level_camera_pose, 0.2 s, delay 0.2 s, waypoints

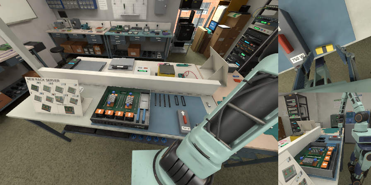R 423 636 230, 0 100 0, 96 0 -29, 81. Base. Head -1 47. Camera 698, 0 73 68, 100 0 0
R606659307500600500596500471081 B500500500 E500500

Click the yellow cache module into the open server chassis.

R606663307
